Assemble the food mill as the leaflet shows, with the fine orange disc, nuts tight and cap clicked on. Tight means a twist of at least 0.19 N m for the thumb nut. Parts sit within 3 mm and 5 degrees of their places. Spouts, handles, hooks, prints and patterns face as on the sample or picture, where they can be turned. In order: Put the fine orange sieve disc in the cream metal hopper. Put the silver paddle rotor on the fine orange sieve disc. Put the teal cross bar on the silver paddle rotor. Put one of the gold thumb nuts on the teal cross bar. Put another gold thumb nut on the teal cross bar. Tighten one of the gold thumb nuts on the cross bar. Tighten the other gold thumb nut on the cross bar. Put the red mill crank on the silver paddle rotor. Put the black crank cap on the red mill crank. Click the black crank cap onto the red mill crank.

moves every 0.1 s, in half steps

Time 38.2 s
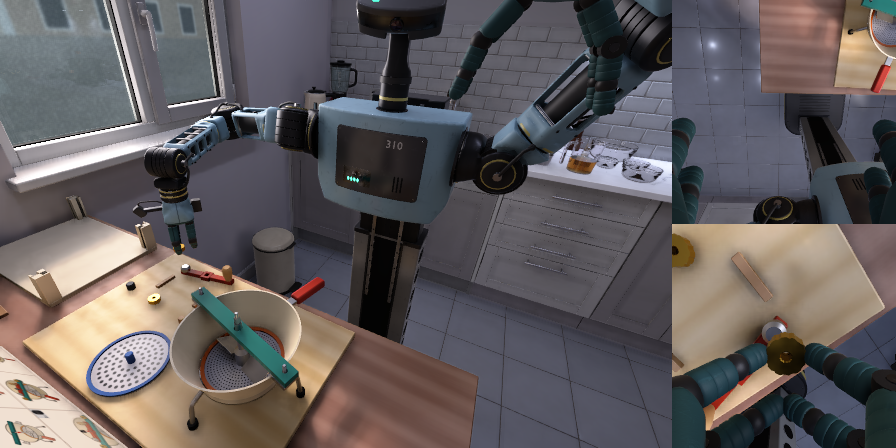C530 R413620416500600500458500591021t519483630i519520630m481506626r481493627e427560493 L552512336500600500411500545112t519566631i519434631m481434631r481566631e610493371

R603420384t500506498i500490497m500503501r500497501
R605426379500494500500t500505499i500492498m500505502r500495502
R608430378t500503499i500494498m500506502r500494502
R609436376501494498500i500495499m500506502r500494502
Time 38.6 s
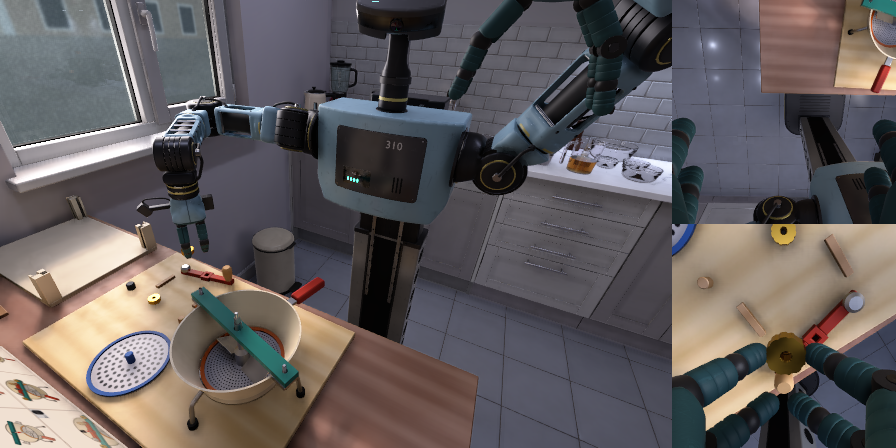C530 R428608397499600500456500590022t519482631i519521631m481511628r481488629e416553475 L552512336500600500411500545112t519566631i519434631m481434631r481566631e610493371

R612438375t500503500m500505502r500495502e464430339
R612442375499494497500t500504499i500493498m500501500r500499500
R612446373498494499500t500506498i500490497m500497499r500502499
R612448373t500505498i500492497m500498499r500502499
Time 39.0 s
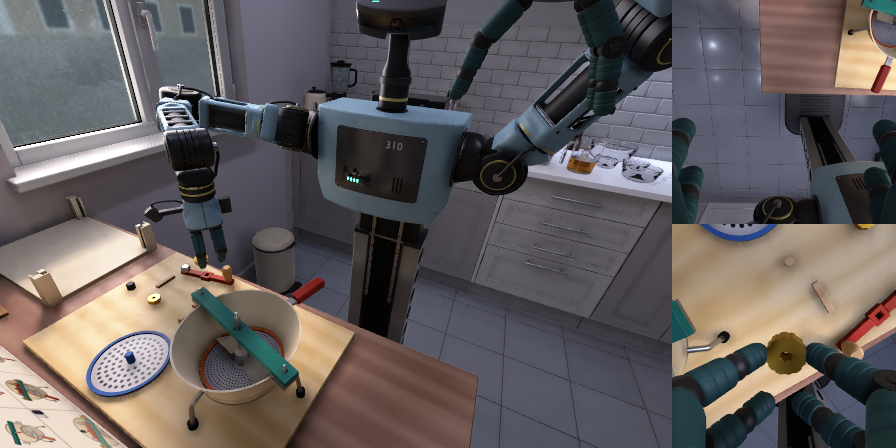C530 R445600378500600501453499588022t519483631i519521631m481512629r481486629e412543450 L552512336500600500411500545112t519566631i519434631m481434631r481566631e610493371

R613452372498496499500t500504499i500493498r500501500
R614456370498496499500m500501500
R614460370498494499500i500492498m500500501e567460343
R617464369496494498500e581466351
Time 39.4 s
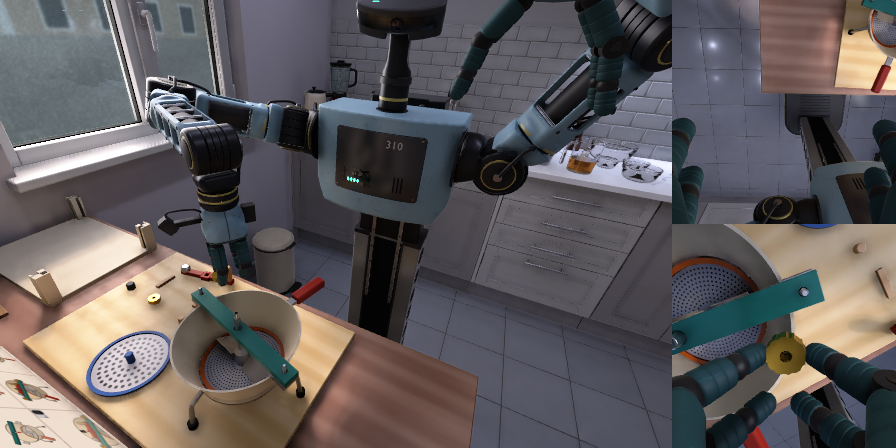C530 R461593358499600501451499587022t519482631i519521631m481512629r481487629e418535424 L552512336500600500411500545112t519566631i519434631m481434631r481566631e610493371

R617468369496494498500
R617474369496494498500i500494498m500501500r500499500
R615484368t500503499i500495499m500503500r500497501
R613500372498494499500i500496499m500504501r500496501
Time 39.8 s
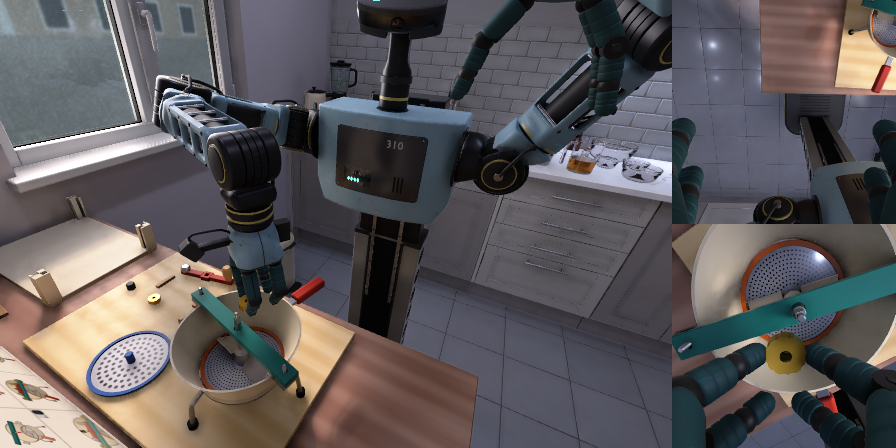C530 R479589337500600501448499585023t519482631i519521631m481514629r481485630e434532402 L553512336500600500411500545112t519566631i519434631m481434631r481566631e610493371

R605516379t500502499i500497499
R583536408496496498500t500503499i500494499m500501500r500499500
R557546437t500505499i500492498m500497499r500503499
R530540468t500507498i500488497m500493498r500507498
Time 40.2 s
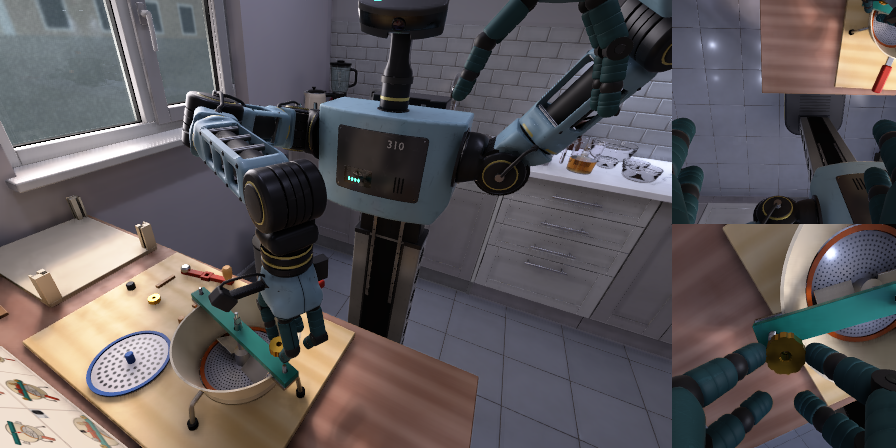C530 R491594323500600501446499584022t519482631i519520631m481514629r481485630e451536389 L553512336500600500411500545112t519566631i519434631m481434631r481566631e610493371

R512524486i500488496
Ri500490497m500497499r500503499
Rt500505499i500493498m500502501r500498501
Rt500503499i500495498m500504501r500496501
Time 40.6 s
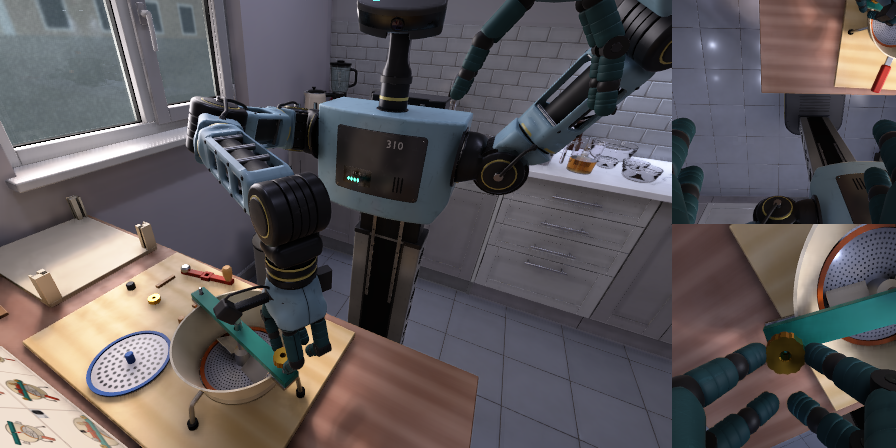C530 R492596321500600500446500584022t519482631i519520631m481511629r481488629e453538387 L553512336500600500411500545112t519566631i519434631m481434631r481566631e610493371

Ri501496498m500505501r500495501
Rt500502499i501497499m500505501r500495501
hold
R497500505t500504499i501493498m500499500r500501500
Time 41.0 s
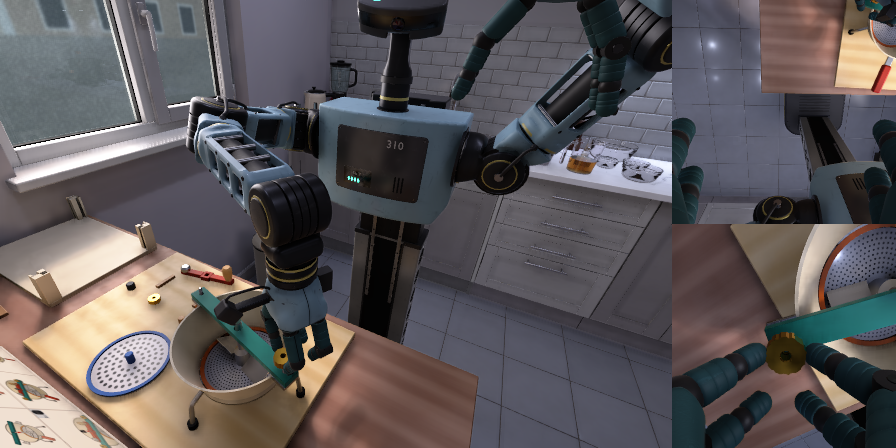C530 R492596321500600500446500584023t519482631i519521631m481515630r481483630e453538387 L553512336500600500411500545112t519566631i519434631m481434631r481566631e610493371

R496500507t500507498i501488497m500493498r500507498
Rt500509497i501485495m500490496r500510496
Ri501487496m500493498r500507498
Rt500507498i501489497m500498500r500502500
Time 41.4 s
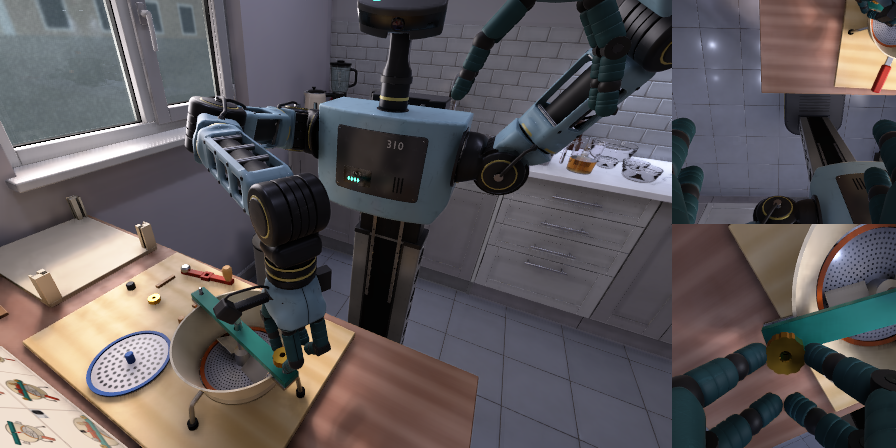C530 R492596322500600500446500584021t519483631i519520631m481507627r481491627e452538388 L553512336500600500411500545112t519566631i519434631m481434631r481566631e610493371

Rt500505499i501492498m500504502r500497502
Rt500504499i501494498m500506502r500494502
Rt500503500i501495499m500506502r500494502
R499502502i501496499m500505501r500494501
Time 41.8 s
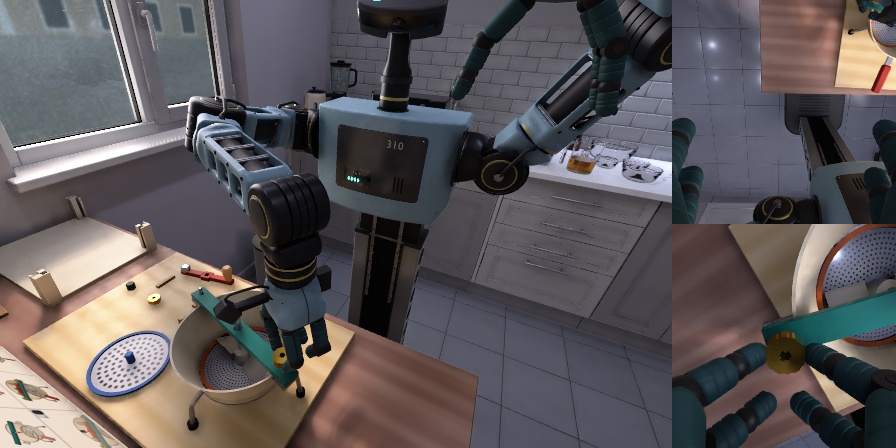C530 R492596322500600500446500584022t519482631i519520631m481513629r481486629e452538388 L553512336500600500411500545112t519566631i519434631m481434631r481566631e610493371

R502510501t500502499i501497499m500504501r500496501
R502518501m500503501r500497501
R502524501t500502499r500498501
R501522503t500503499i501495499m500499500r500501500
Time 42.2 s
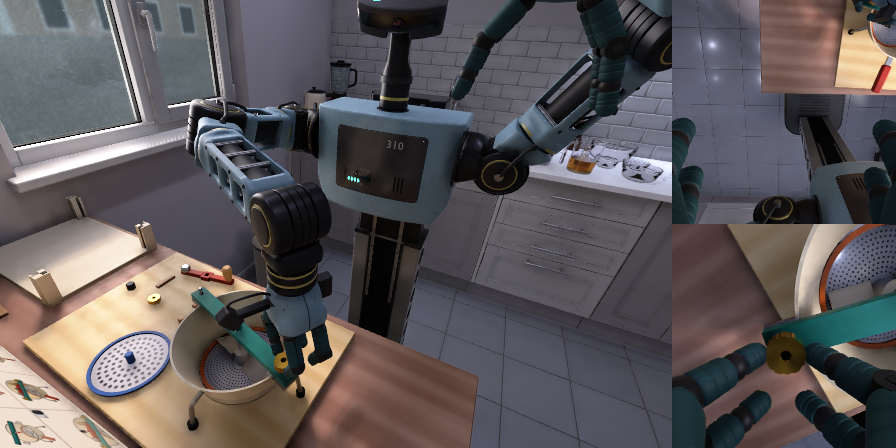C530 R492599321500600500446500584023t519482631i519521631m481516630r481483630e453539387 L553512336500600500411500545112t519566631i519434631m481434631r481566631e610493371

R499514502t500506499i501491498m500495499r500505499
Rm500495498r500505498
Ri501492498m500497499r500503499
Rt500504499i501494498m500501500r500499500
Rt500503499i501495499m500503501r500497501
